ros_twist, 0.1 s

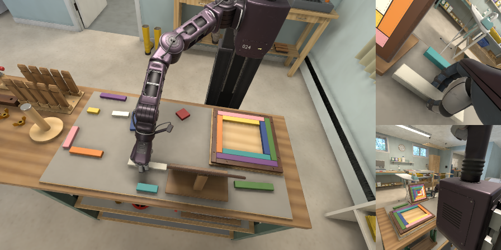R 663 -364 29, 0 0 -100, 100 -4 0, 19, tips 12 23 104, 21 53 106, 5 54 105, -8 34 53, -18 33 48. Base. Camera 922 -235 665, -59 -1 -81, -13 99 9

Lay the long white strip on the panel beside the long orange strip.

twist: {linear: {x: -0.003, y: 0.001, z: 0.073}, angular: {x: 0.00, y: 0.00, z: 0.00}}
gripper: {position: 0.004}
thumb: {thumb_x: 0.000, thumb_y: 0.000, thumb_z: 0.000}
index: {index_x: 0.000, index_y: 0.000, index_z: 0.000}
middle: {middle_x: 0.000, middle_y: 0.000, middle_z: 0.000}
ring: {ring_x: 0.000, ring_y: 0.000, ring_z: -0.010}
little: {little_x: 0.000, little_y: 0.000, little_z: 0.000}
cmd_vel: {linear: {x: 0.000, y: 0.000}, angular: {z: 0.00}}
